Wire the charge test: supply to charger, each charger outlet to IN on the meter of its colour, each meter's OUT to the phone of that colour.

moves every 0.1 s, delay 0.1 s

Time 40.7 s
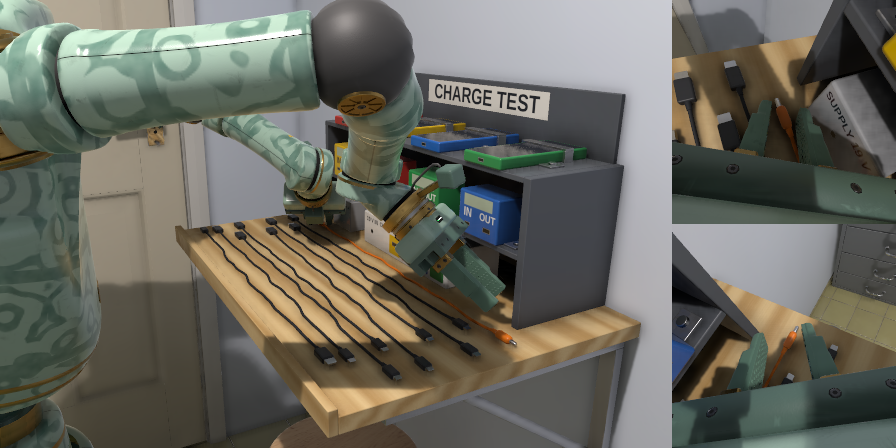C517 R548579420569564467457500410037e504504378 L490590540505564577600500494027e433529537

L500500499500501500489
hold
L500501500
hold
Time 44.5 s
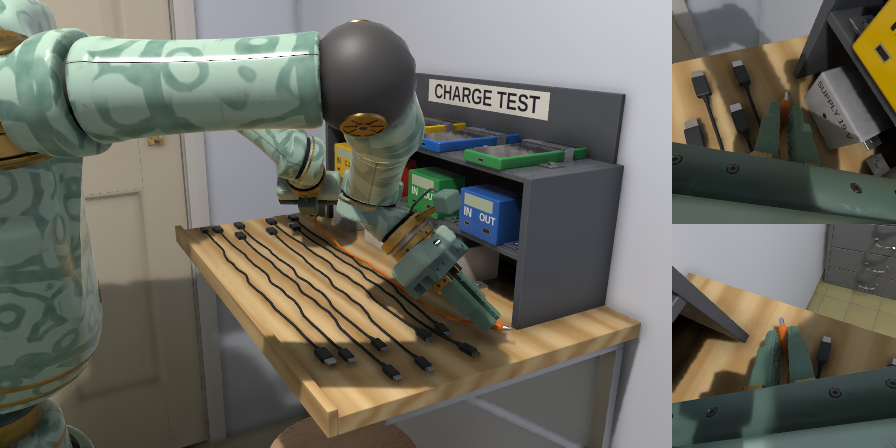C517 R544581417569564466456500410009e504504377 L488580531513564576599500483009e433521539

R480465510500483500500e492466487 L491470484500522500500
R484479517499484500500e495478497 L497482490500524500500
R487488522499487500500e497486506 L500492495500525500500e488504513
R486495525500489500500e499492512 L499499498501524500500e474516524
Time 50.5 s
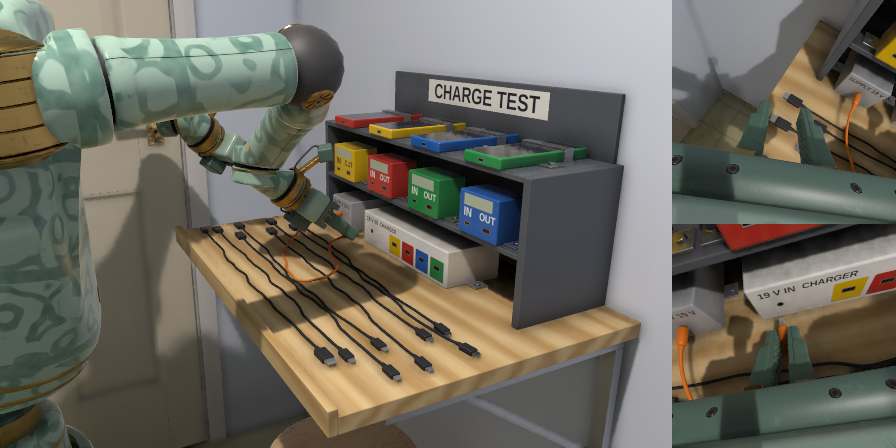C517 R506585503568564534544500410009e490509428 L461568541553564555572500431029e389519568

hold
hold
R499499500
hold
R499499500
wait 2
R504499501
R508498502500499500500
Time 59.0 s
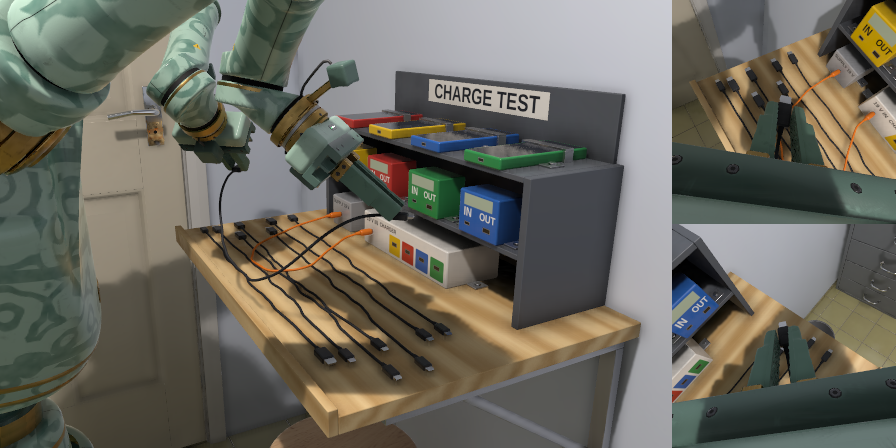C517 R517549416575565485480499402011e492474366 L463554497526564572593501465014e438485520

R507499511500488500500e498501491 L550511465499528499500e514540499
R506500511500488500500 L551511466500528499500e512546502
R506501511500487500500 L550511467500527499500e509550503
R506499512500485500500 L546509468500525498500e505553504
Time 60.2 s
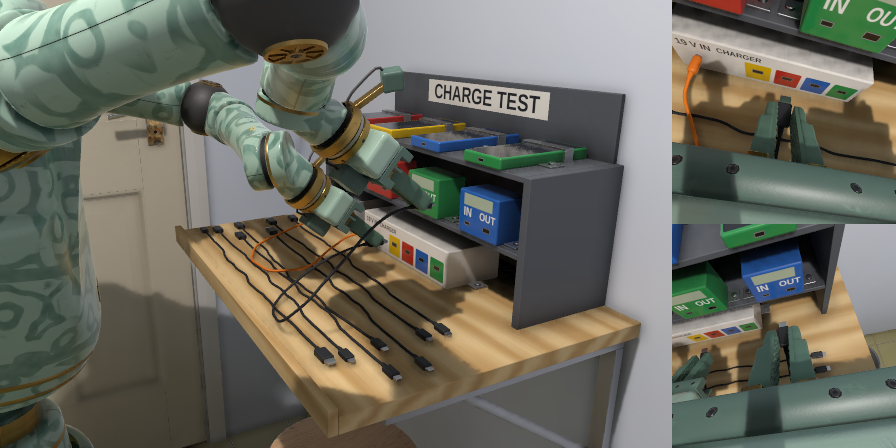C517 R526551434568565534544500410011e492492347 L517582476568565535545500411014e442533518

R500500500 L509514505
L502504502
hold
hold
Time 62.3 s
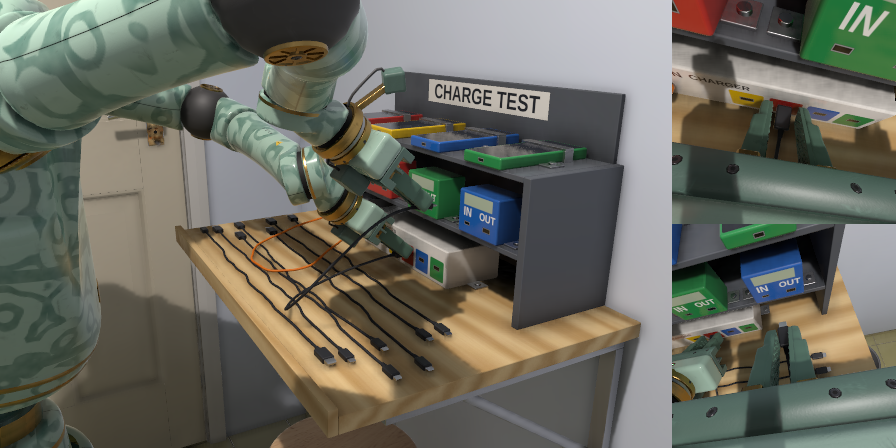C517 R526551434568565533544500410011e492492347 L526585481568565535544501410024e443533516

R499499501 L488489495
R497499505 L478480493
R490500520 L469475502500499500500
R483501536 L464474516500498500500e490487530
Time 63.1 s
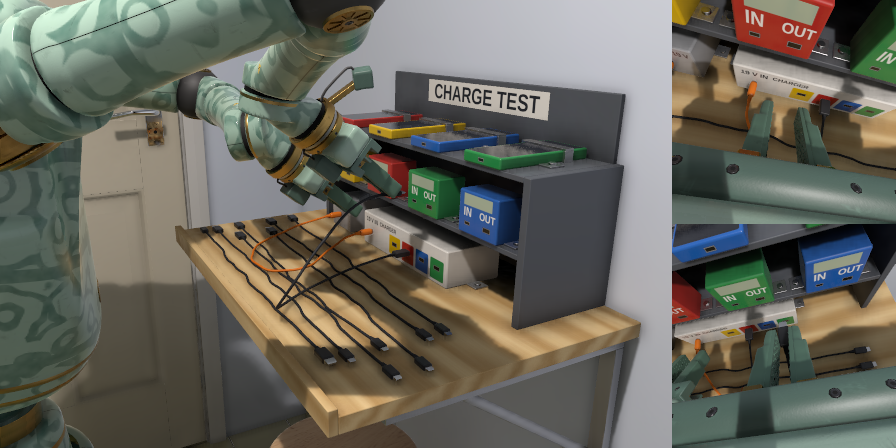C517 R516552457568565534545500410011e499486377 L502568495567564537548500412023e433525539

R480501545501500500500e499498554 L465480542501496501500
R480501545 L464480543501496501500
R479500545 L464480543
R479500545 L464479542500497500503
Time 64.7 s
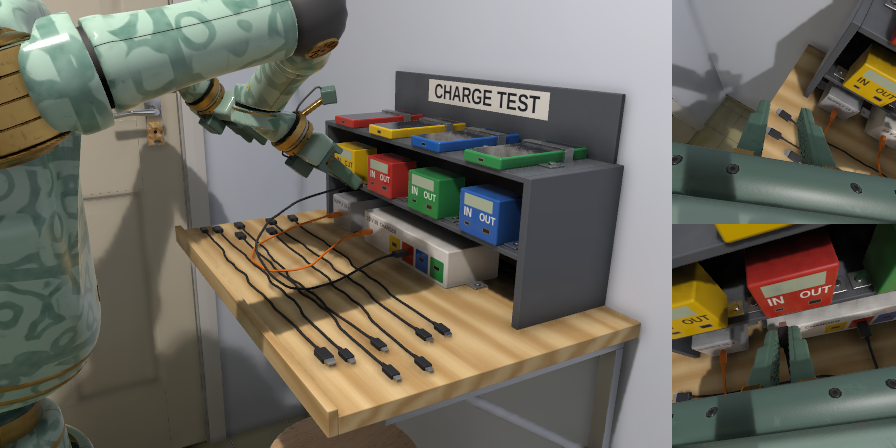C517 R508562503568565534544500410011e491495423 L462550540552564556573501431029e390511567

R504499502500499499500
R508498504
R508499504
R507500504
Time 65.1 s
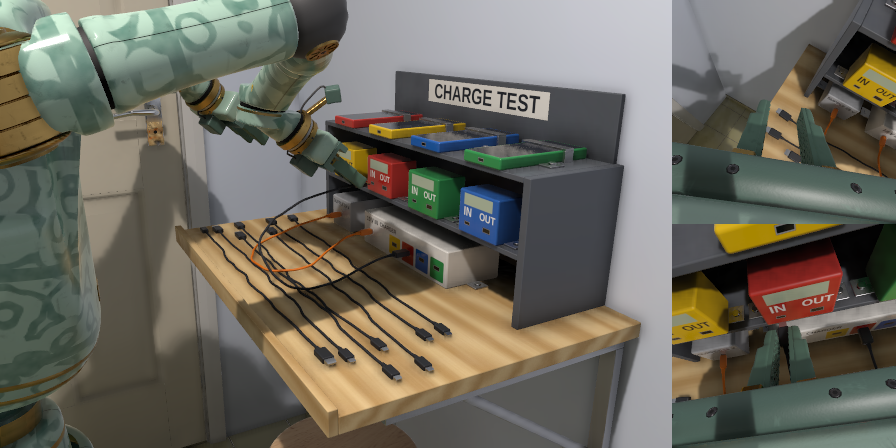C517 R510562504568564534545500411011e492495423 L462550540552564556573501431029e390511567

R506499504
R506500503
R509500504501499499500
R511500505
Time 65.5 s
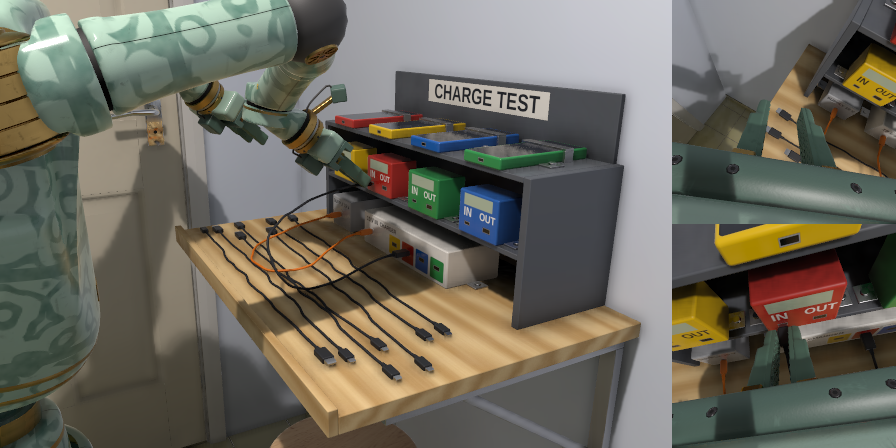C517 R512562505568565535546500411011e492496423 L462550540552564556573501431029e390511567

R511500505
hold
hold
hold
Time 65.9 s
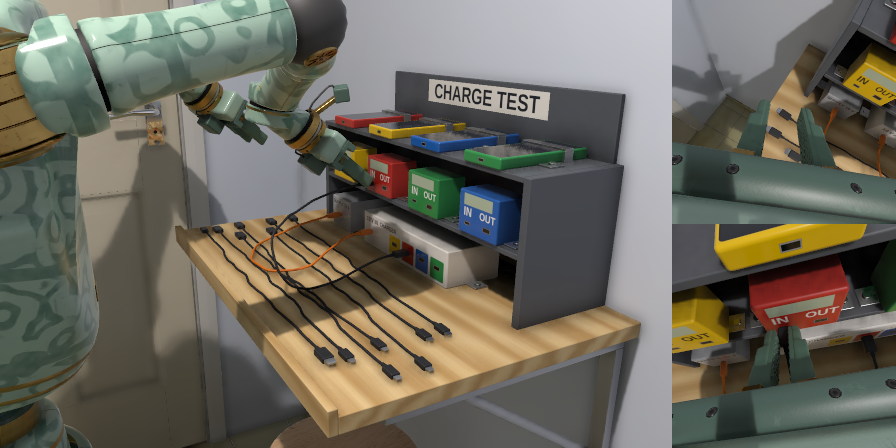C517 R512562505568565535546500411011e492497423 L461550540552564556573501431029e390511567

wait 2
R506500502
R503500501501500499510
R503499501501500499509
hold
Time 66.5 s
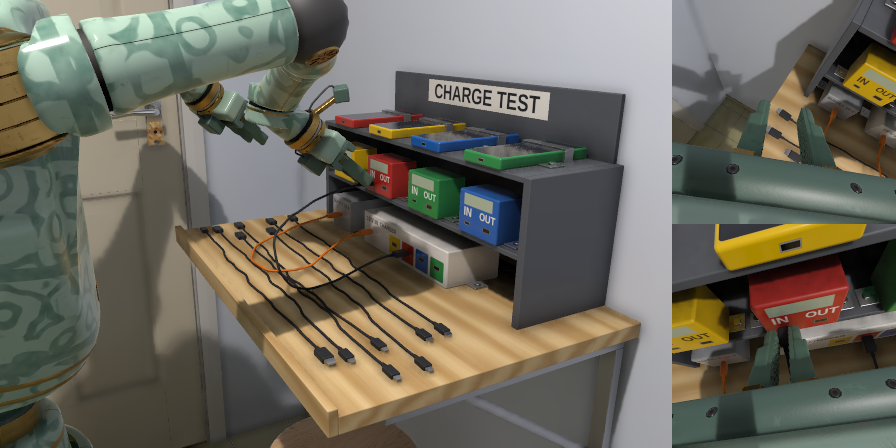C517 R513562505568565535546500411021e492497423 L462550540552564556573501431029e391511567

hold
R497498498
R488490493500501500500 L499499500500499500500
R479481486500502500503 L499500500500498500500
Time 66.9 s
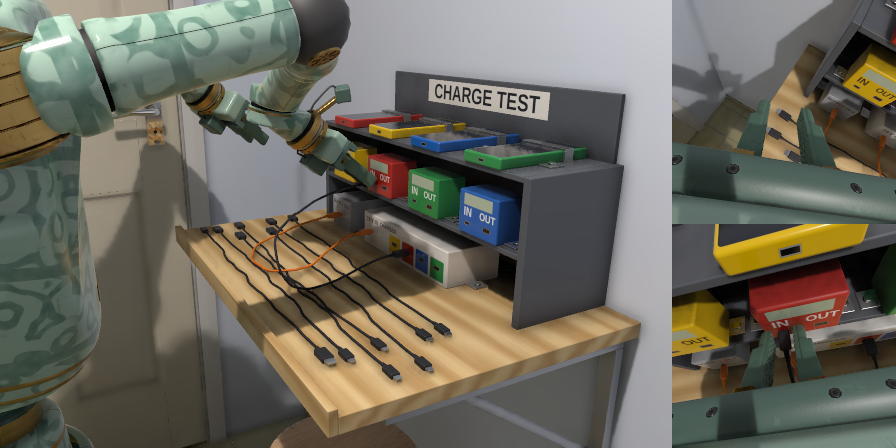C517 R512561505568564535546500411020e492495422 L462550540552564556573501431029e391511567

R475479471500509500500 L499500500500492500500
R476484457500516500505 L498500502500486500500
R484491448500521501500e492476496 L499501505500484500500
R493497443499524501500 L499503508500483500503
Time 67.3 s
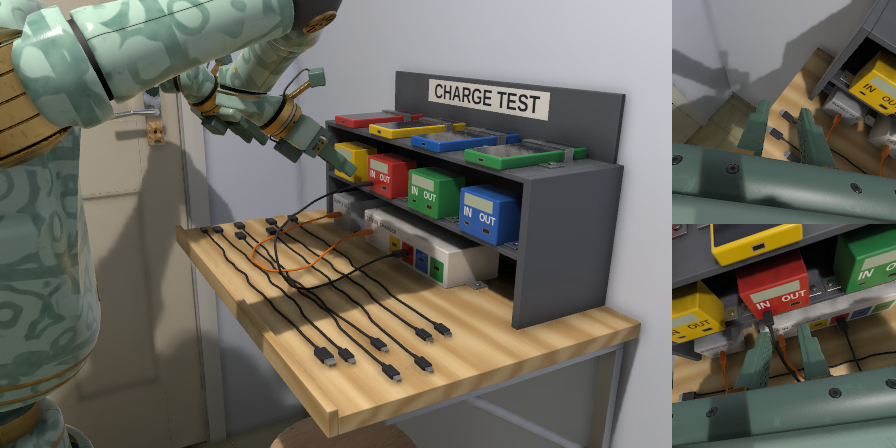C517 R502554491573564524531501405028e489484420 L461550541543564563582501442029e398507565

R502502443499526501500 L502509510500480500500
R510505446499525500504 L506514510500477500503
R516508452499523500500 L511517507500476500500
R519509458499522500500 L512517504500478499500
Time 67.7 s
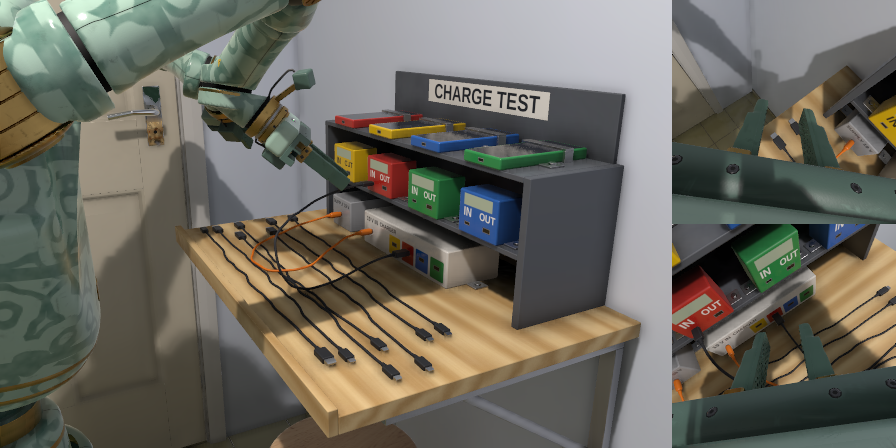C517 R505555468576565497496500400032e491482414 L463555545521564574596501471034e410502559

R521511462500523500500 L509511498500487499500
R522512463500525500503 L506503493
R522512465499526500500 L505500489
R521513467499525500500 L506500487499500500500
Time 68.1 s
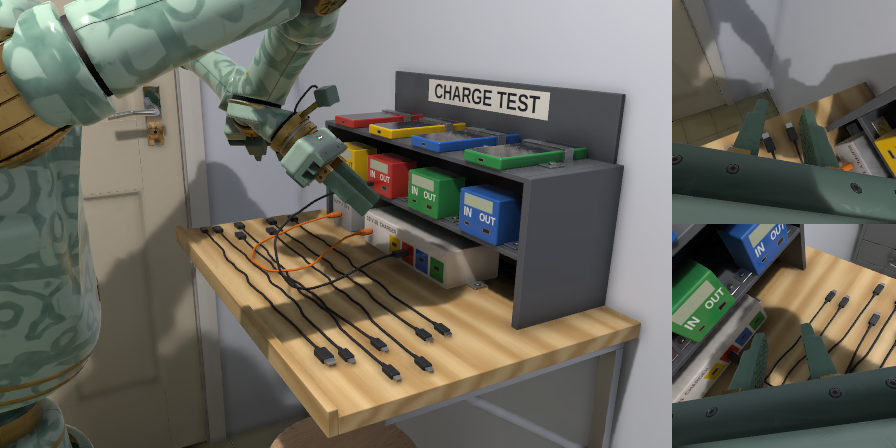C517 R514560451570565470461500408035e495486410 L467559544509563577599501487034e418500553

R522512466500524500500 L506503492499496500500
R522512465500522500500 L506507498500492500503
R520512469500520499500 L510516502500485500500
R516515475500519499503 L514526504500478500500
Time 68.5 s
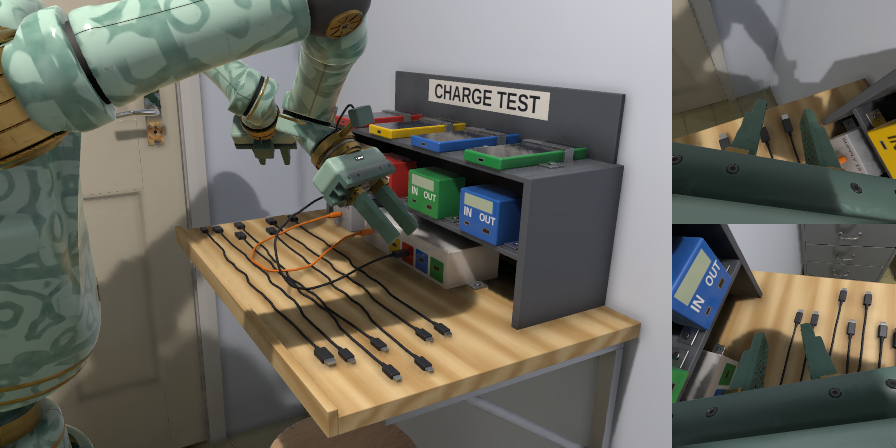C517 R524566436555565447431499427035e498492405 L470561542502564577600501496037e425501548

R515521480500520500500 L516533506499476500500
R514526485500521500500 L515535506499477499500
R510525492500518499500 L510530506499482499500
R506520497500513499500 L506523505499489499500e508524491
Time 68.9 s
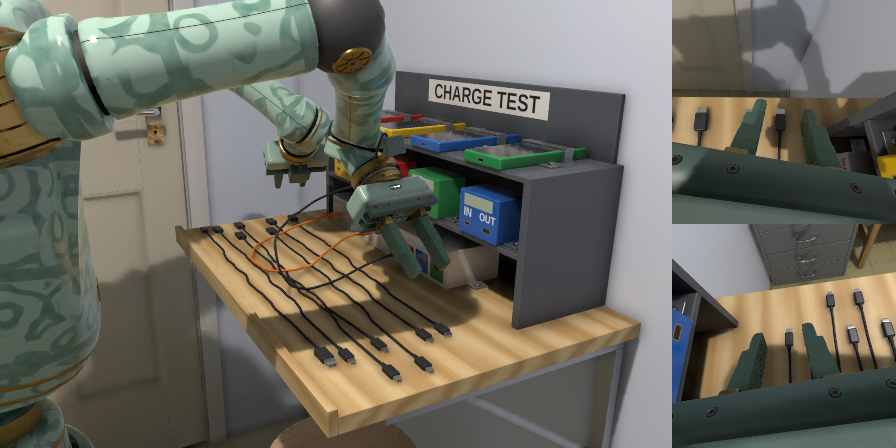C517 R530576428536564433412499452038e500502407 L477576544476564573595500531037e435511538

R502510499501507499500 L502512503500495499500
hold
R499499500500500500500
hold
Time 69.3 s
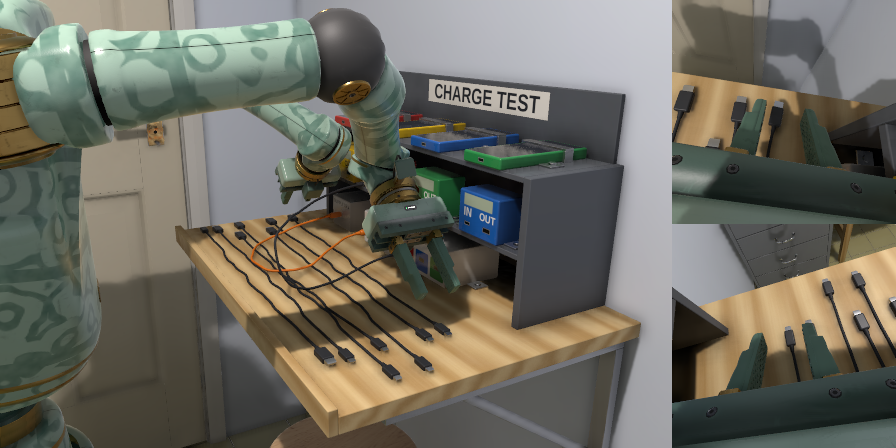C517 R531580428530564430408500461038e500505408 L478580546471564571592500538037e435514537

hold
L500500500
hold
R501503498500499500489 L499503501500501500492
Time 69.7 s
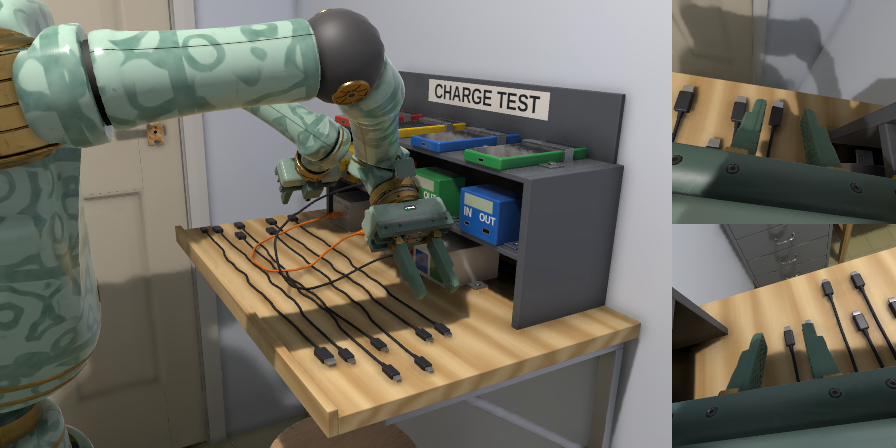C517 R531580428530564429408500461038e500505408 L478580546471564571593500538037e435515537

R502510495 L497510503
R502517494500498500486 L496517504500501500487
R502520494 L496520505500502500500
R501518495 L497518503
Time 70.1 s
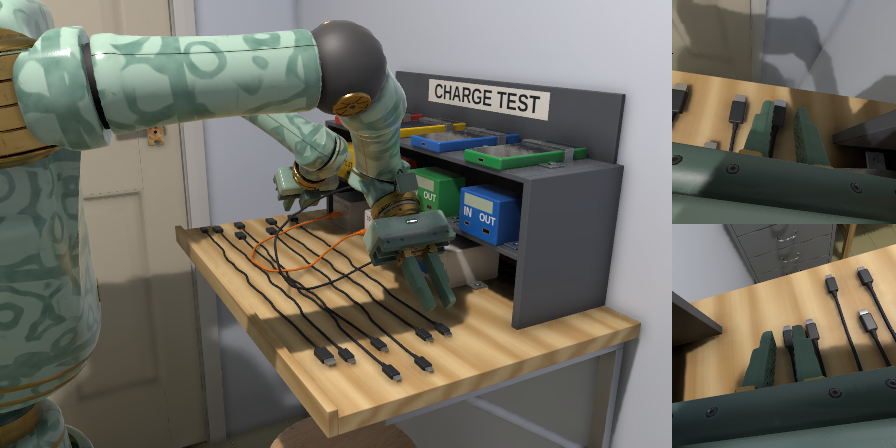C517 R532587426532564430409500458019e501510407 L477587547472564571593500536022e434520538

R500513497500499500500 L499513501
R500508499 L499508500
L499503500
hold
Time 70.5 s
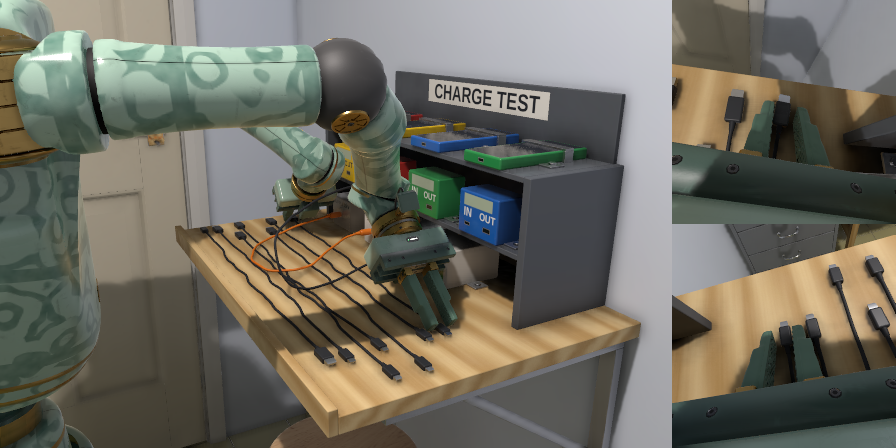C517 R533590425532564430409500458018e501513407 L477590548473564572594500535022e434522538

hold
R499502500501500500481 L499503500499500500478
hold
hold
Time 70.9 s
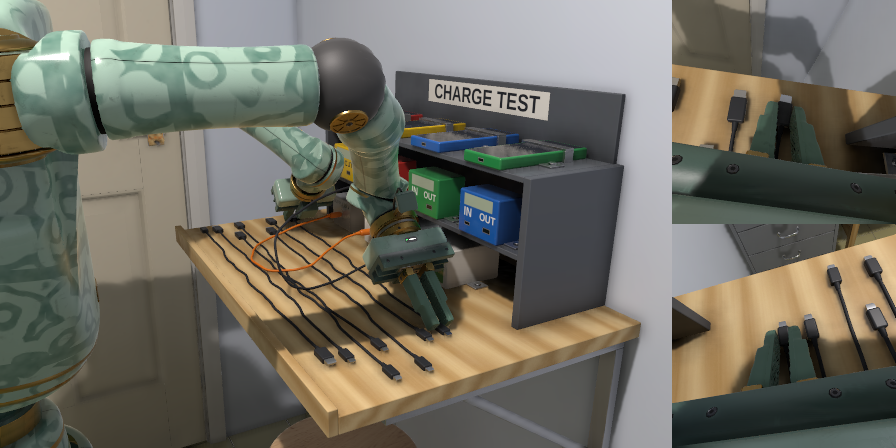C517 R532590425533564431409500458011e501513407 L476590547473564572594500535014e434522538

L501503501500500500500
hold
hold
R500485501500498500500 L501486500500502499500
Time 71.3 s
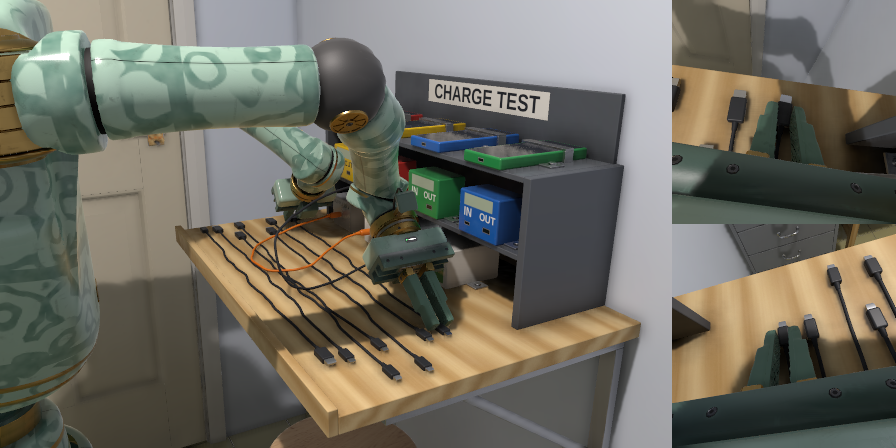C517 R532590425533564430409500458011e501513407 L476590547472564572593501535014e434522537

R498467501500496501500 L500468497500504500500
R490453498500493501500 L491452492500506500500
R479450494500490500500 L481449485501508500500
R468456489500488500500 L470456479501510501500
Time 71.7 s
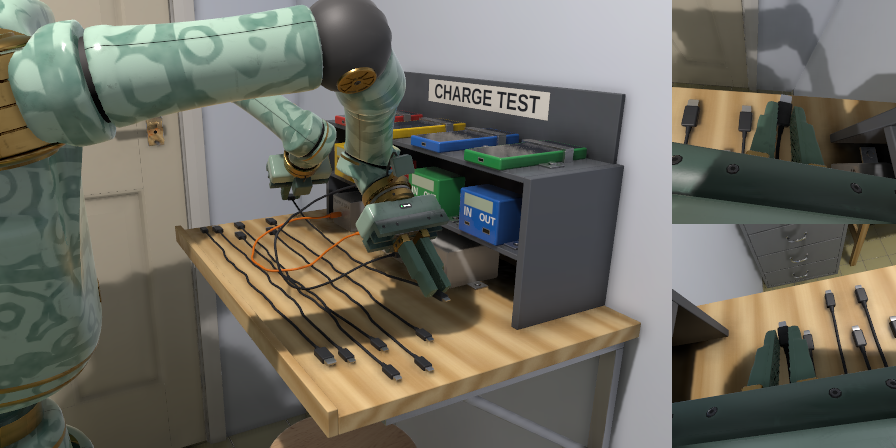C517 R528573425540565435415500447011e501497401 L473573544480564574597499526014e431506542

R460467485499487500500 L460467474501510501500
R456472484499486500500 L455471471500509501500e488460500
R455472484499486501500 L453471470500509501500
R455472484499486501500 L454472470500510501500
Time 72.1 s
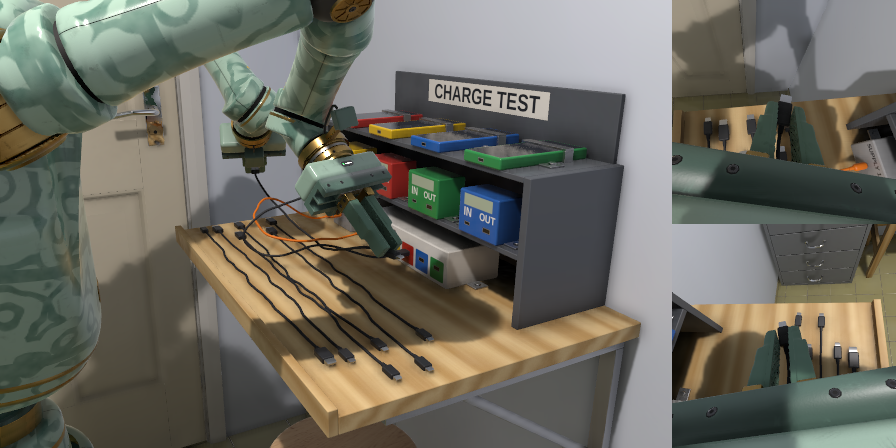C517 R510559418553565445428500430011e498483392 L455559532493564577599499510014e425488543

R459473487499484500500 L459474470500510502500e493466487
R478479498499480500500 L475480472500511502500
R499485511499476501500 L492488474500513501500
R515492520500474501500 L508495477500513500500
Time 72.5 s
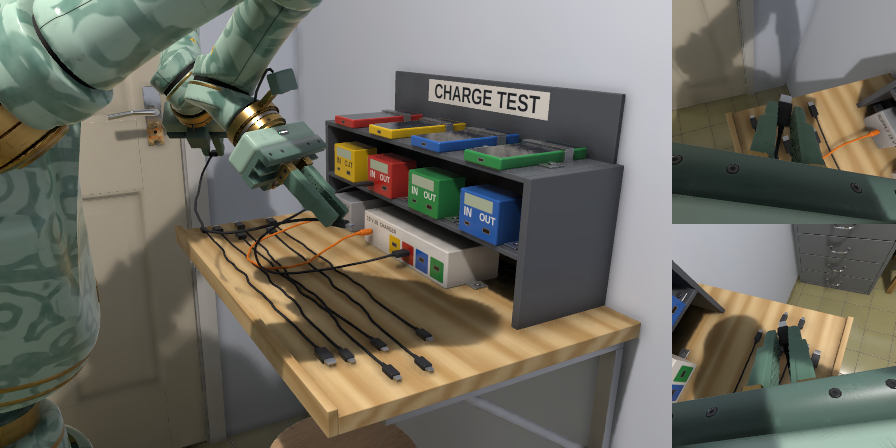C517 R500550417567565463453499412011e493473387 L444550520506564577600501492014e424477537

R522496524500474500500 L520499478500514500500
R519498520500480500500 L534502474500519500500
R513499514500486500500 L546504467500524500500
R510499510501489500500 L551505464500527500500
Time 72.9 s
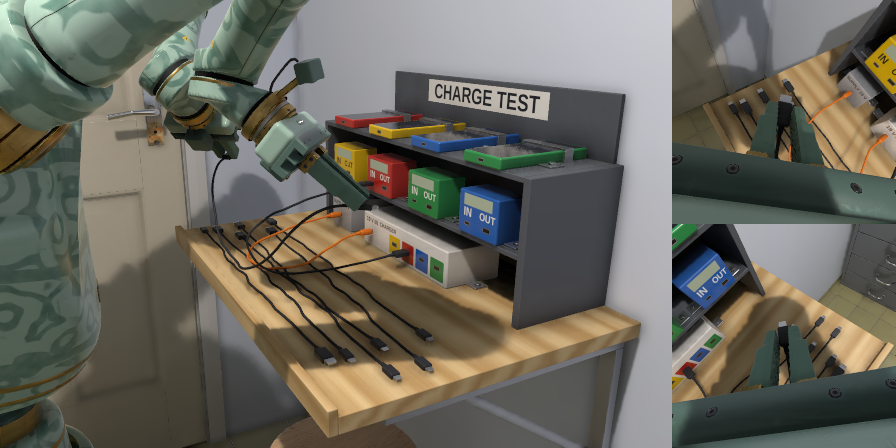C517 R508549426574565485481499402011e493473380 L458551508526564573594502465014e431482531

R508499509501489499500 L552506463499528500500
R508500507500490500500 L552506464499528499500e514540500
R508500507500489500500 L550505466500527499500
R509500511500485500500 L544504468500524499500
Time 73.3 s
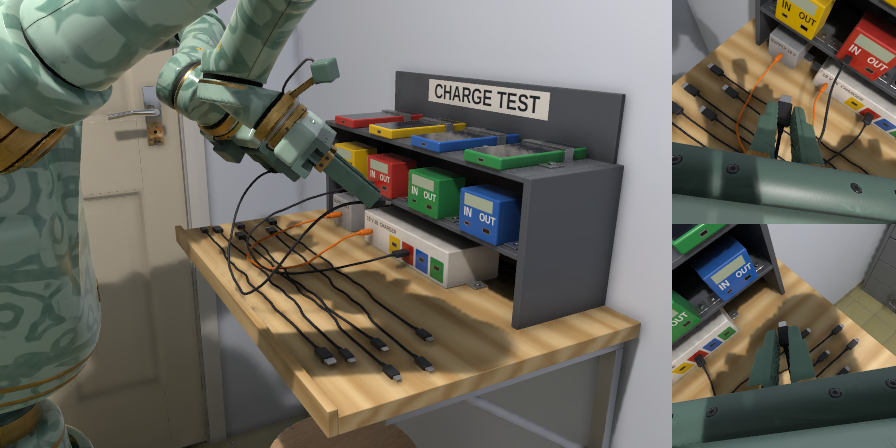C517 R512549429576565498498500400011e493474375 L480554492552565556572502431014e438499530

R509500516500481500500 L538505472499520499500
R508500519500477500500 L534509478500517498500
R508502519500475500500 L533515484500514498500
R514505518501478500500 L534527492500511499500e496546499
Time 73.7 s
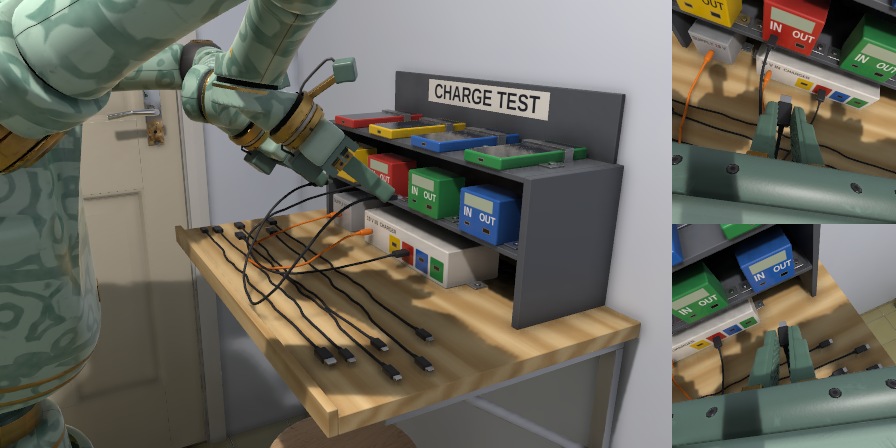C517 R516549437573565523530499405011e494479364 L496558482564565541552501415014e440519529

R519506518501484500500 L535539500500509499500e494543499
R513505512500491500500 L534548508e493534499
R505501505 L529549513
L521540512
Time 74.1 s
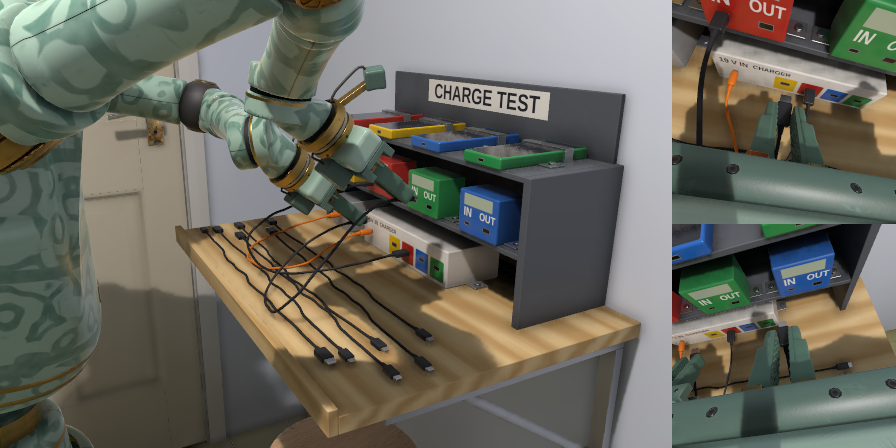C517 R522551443568565534545500411011e495483360 L511577484568565536546501411014e438534527

R500500499 L515530509500501500500
L508516505
hold
hold
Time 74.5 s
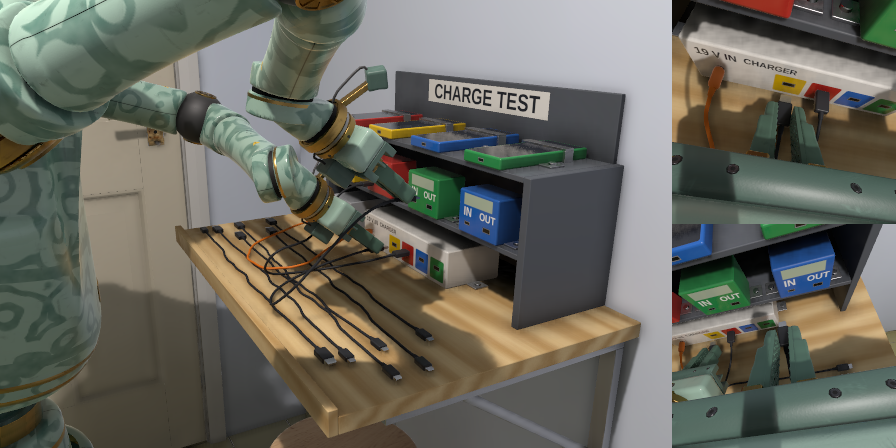C517 R522551443568565534545500411011e495484360 L515586487568565535545501411014e438537526

L499500500
hold
hold
L500500501
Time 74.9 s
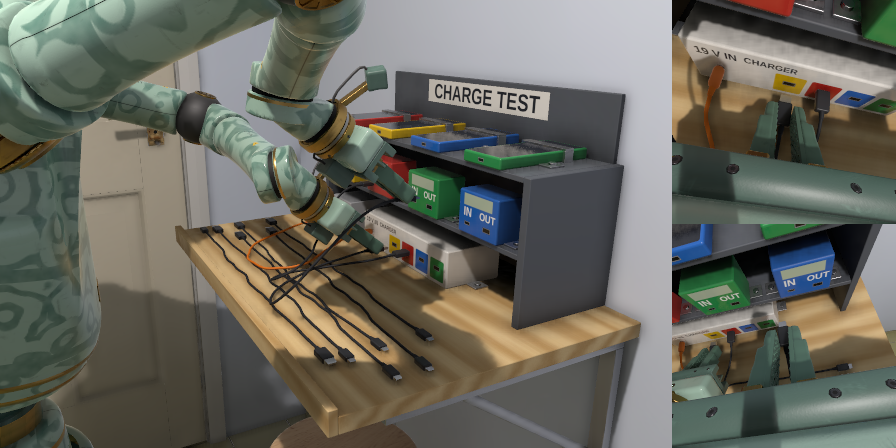C517 R522551443568565534545500410011e495484360 L515586487568565535545501411014e438537526

hold
hold
L499500500
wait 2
L504498501
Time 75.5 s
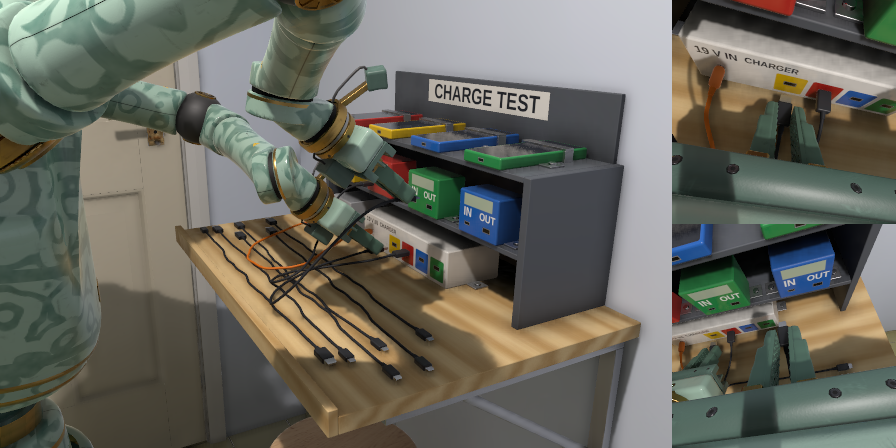C517 R522551443568565534545500410011e495484360 L515586487568565535545501411014e438537526

L508497502500501500500
L508498503
L507499503
L508499504
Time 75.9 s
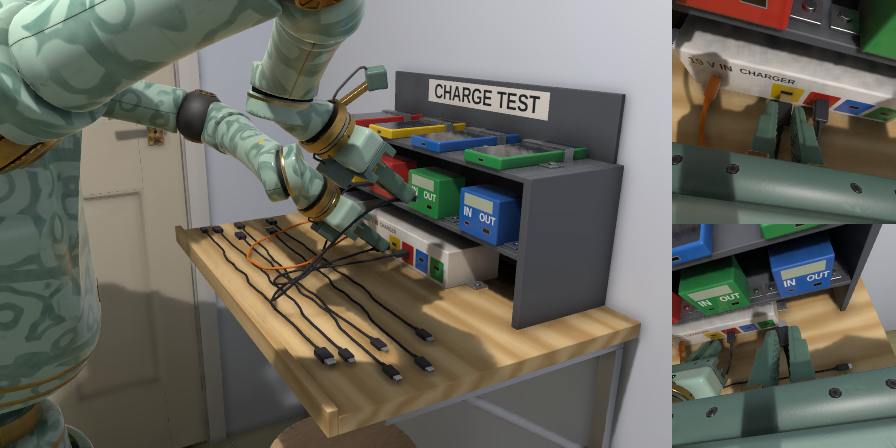C517 R522551443568565534545500410011e495484360 L519585488568565535544501410015e438536526

L508499504
L510499505500500499500
L511499506
L509499505
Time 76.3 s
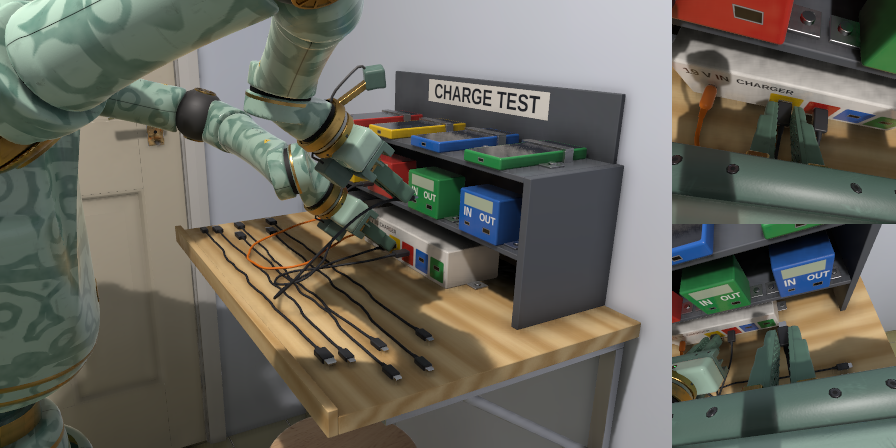C517 R521551442568565534545500411011e495484360 L520585489567566534544501410014e438535525

hold
R501501501
hold
hold
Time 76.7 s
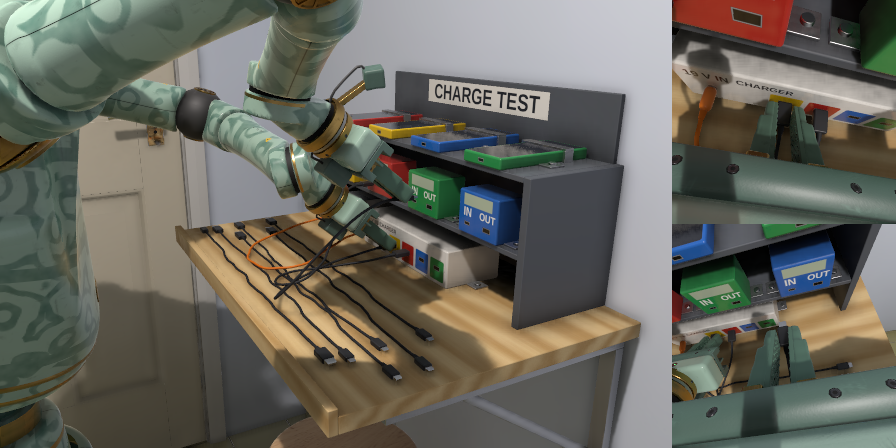C517 R521551443568565534545500410011e495484360 L520585489567566534544501410014e439535525

L504499503
L501500501501500498510
R501500500 L501499501501500498509
L498498498
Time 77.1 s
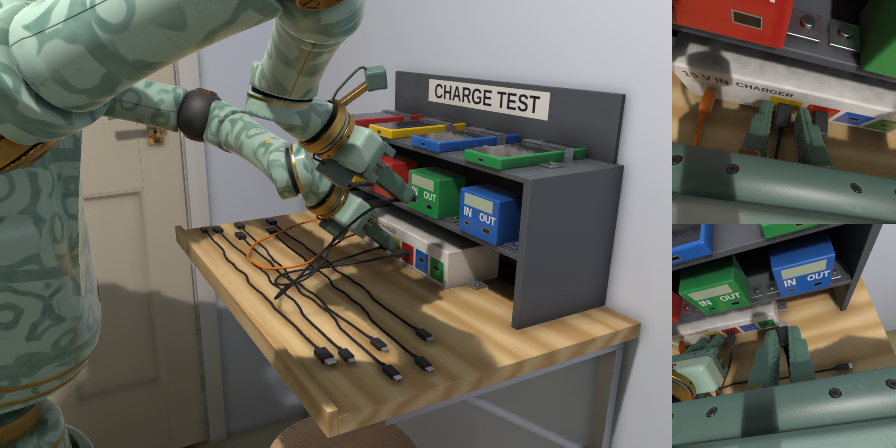C517 R522551443568565534545500410011e495484360 L521585490568565535544501410023e439535525

L487488493
L476478488
L467469484
R498500503 L461464483500499500500e500488507
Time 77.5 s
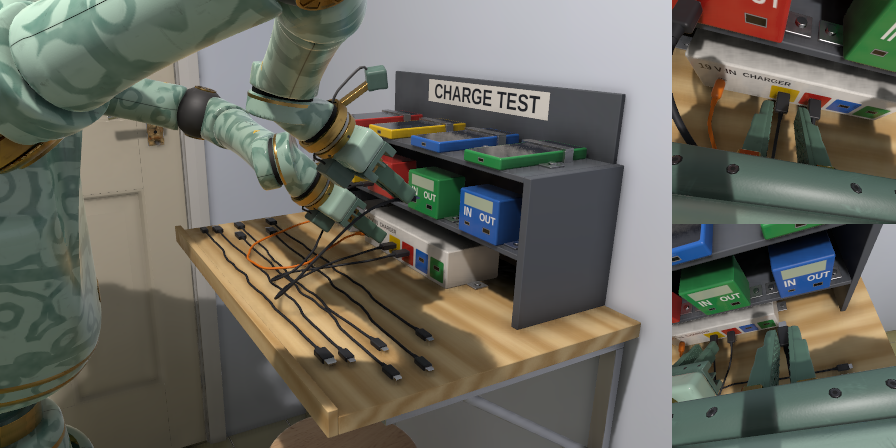C517 R522551443568565534545500411011e495484360 L512577485568564534544501410023e438534528

R492500516e504494521 L459465494
R485500532e507491540 L460469511500499500500
R479500545e506491555 L464479532500498500500
R476501552e503493562 L468486546500497500500
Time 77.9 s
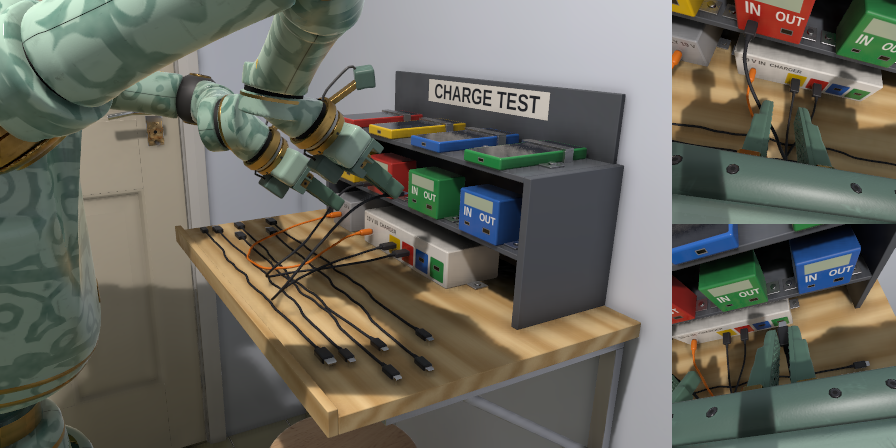C517 R516552455568565533544500410011e497481376 L495564489568564535545501411023e433528538

R474501555e499497563 L470489553500496501500
R474500555501499500500e494500560 L471489554
R474500554e489502558 L470489554501497500500
R474500554e486505555 L469489555501497500500
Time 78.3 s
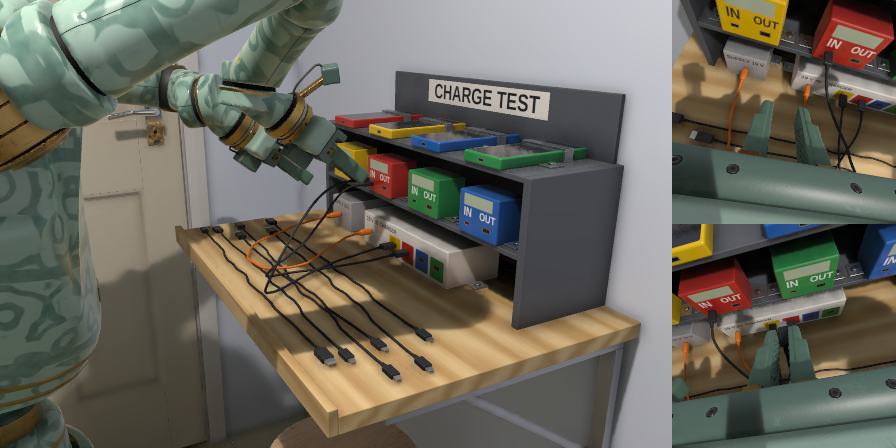C517 R506552479568565534545500410011e494480404 L482560512567564538549501413023e414525556

R475501553e483507551 L470489554501497500500
R475501553 L471489553501497500500
R475500553 L471489553500497500500
R475499553 L470488554500497500503
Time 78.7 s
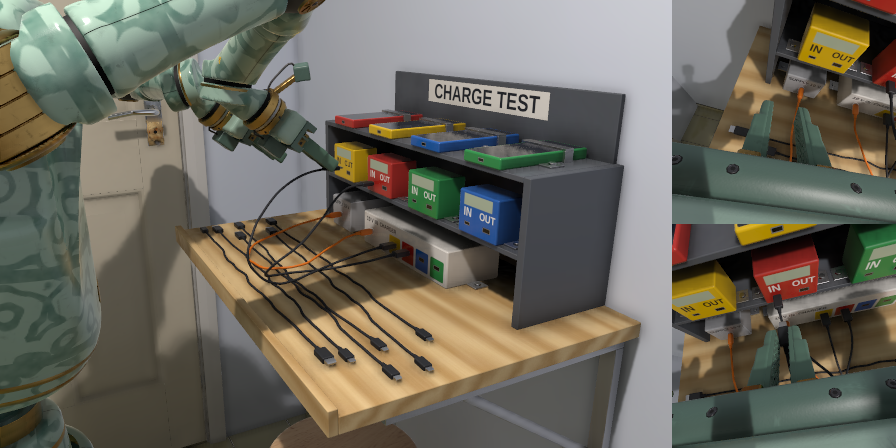C517 R495553502568565534544500410011e485484426 L469555535565564540552501415023e387521568

R477501550 L470489553501497500500
R481502548 L469490553501495500500
R493509543 L467491551500490500500
R505516538 L466492548500486500503
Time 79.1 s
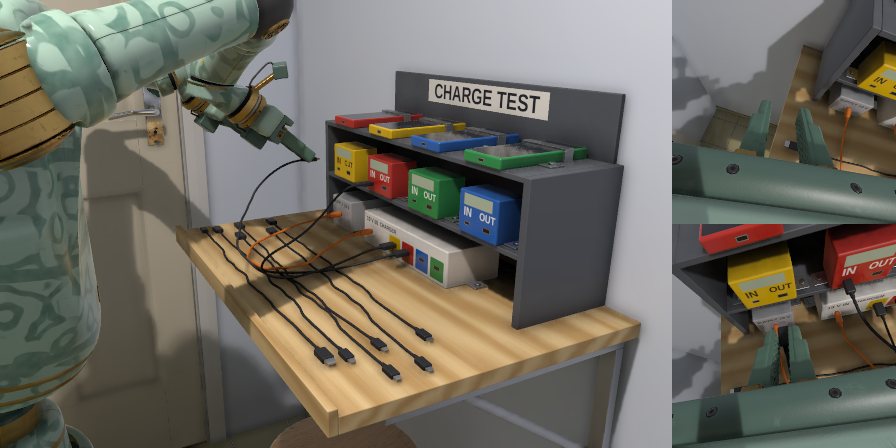C517 R487555524568565533544499410011e473493443 L456551558561564546560500420026e359516569

R514518526 L473495534500486500500
R517516514 L482497520500488500500
R513510505 L491499508501493500500
hold
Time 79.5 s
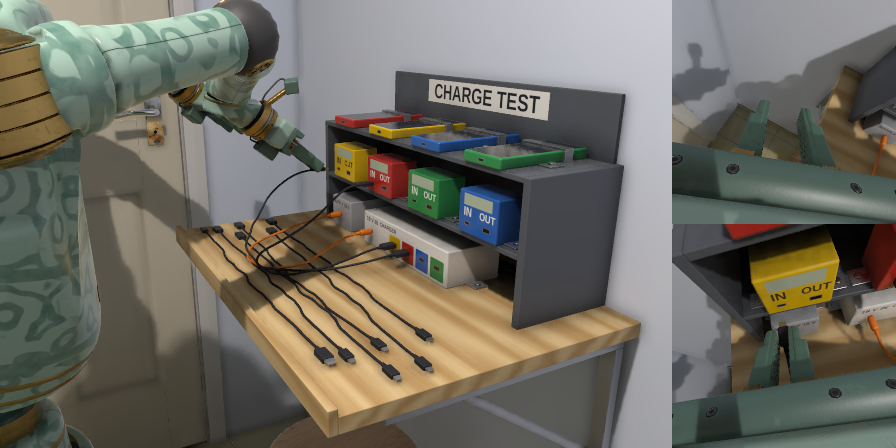C517 R492562532568565534545500411011e471502447 L447550569553564556572501431029e351515567

hold
hold
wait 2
R501499499 L500499499
hold
